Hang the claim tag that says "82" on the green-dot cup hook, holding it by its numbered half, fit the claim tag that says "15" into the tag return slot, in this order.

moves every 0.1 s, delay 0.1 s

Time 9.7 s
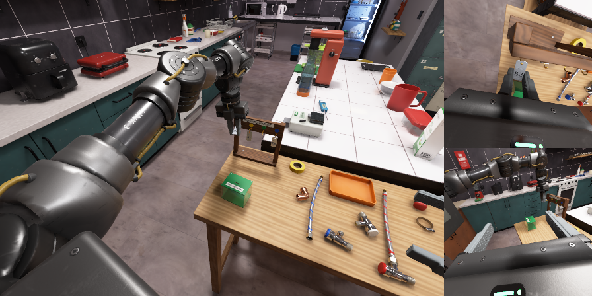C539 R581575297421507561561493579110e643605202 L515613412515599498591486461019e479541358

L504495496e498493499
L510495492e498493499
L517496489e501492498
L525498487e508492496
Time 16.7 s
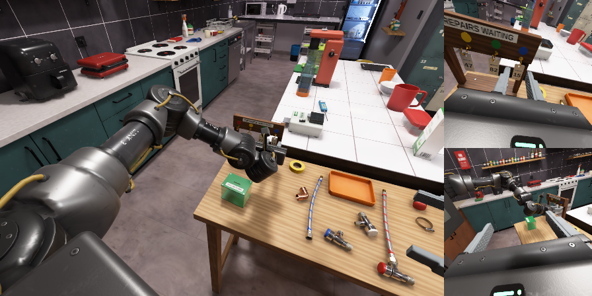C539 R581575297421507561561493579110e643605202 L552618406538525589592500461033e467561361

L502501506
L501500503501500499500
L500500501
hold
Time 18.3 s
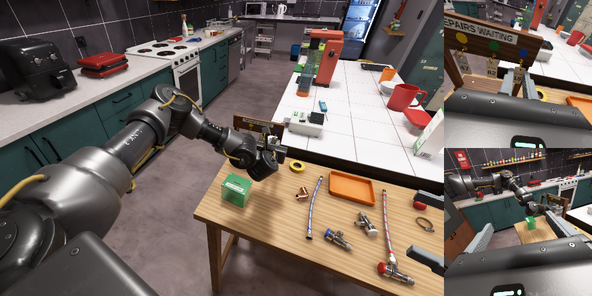C539 R581575297421507561561493579110e643605202 L553618407538527589592499461019e466562361

L499499497484500502500
L499499496481501503500e488520499
L498499496479501503500
L498499496479502503500
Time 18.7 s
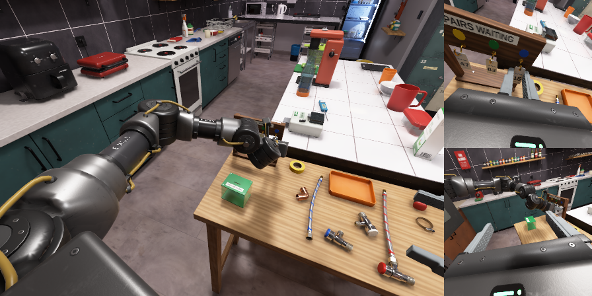C539 R581575297421507561561493579110e643605202 L553618406538549578592492461019e461570361

L499500495479502503500
L498499495479502504500
L498498495479502504500
L499497495480503503500
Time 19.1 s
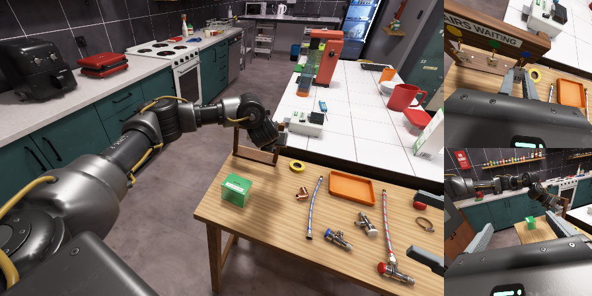C539 R581575297421507561561493579110e643605202 L552617404537572559591484462019e464567361

L499498495480504503500
L499497497480504503500
L499497497480504503500
L499497496480505503500e520478498
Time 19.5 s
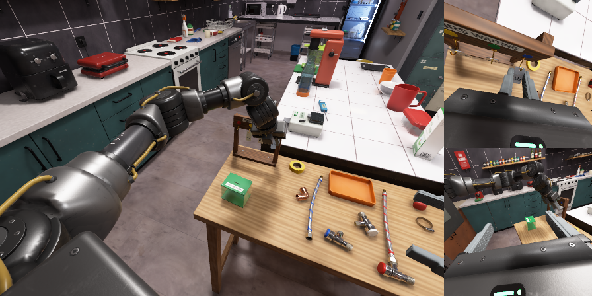C539 R581575297421507561561493579110e643605202 L552616402537587534590477462019e469562361

Re500500500 L499497496480505503500e525474495
L499496497481505503500e531474491
L499496497482505503500e539476488
L499499497485505503500e546481484
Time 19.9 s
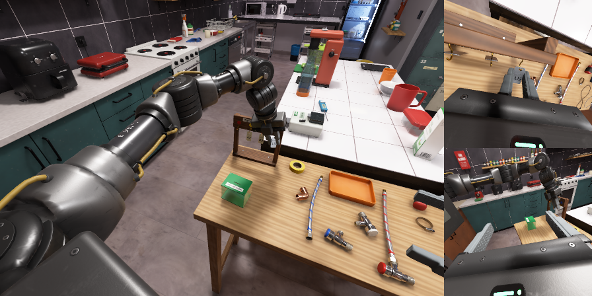C539 R581575297421507561561493579110e643605202 L551615401535594506588470463019e481551358

L499499498489504502500
L501497500493502501500
L501495500495501500500
L500494501497501500500
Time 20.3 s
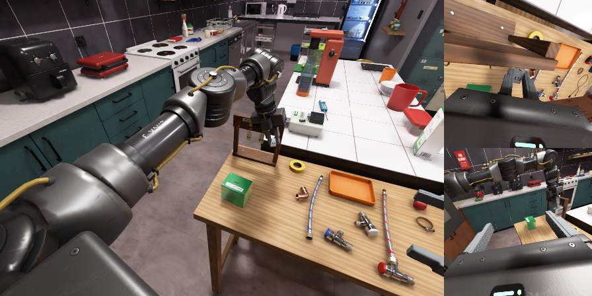C539 R581575297421507561561493579110e643605202 L551614400533594493587467464019e498548350

L500495501497501500500
L500497501
L500499500
L501497501
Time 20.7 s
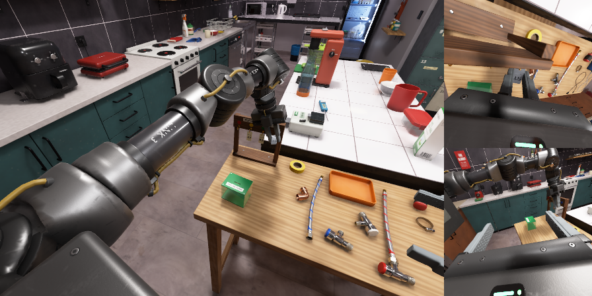C539 R581575297421507561561493579110e643605202 L551613401533594490587466464019e499546350

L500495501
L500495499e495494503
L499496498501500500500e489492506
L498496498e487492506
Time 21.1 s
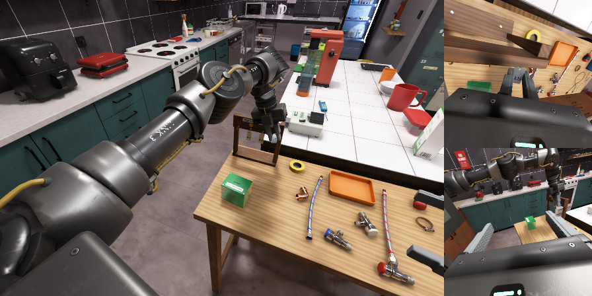C539 R581575297421507561561493579110e643605202 L551611401533594491587466463019e497544351

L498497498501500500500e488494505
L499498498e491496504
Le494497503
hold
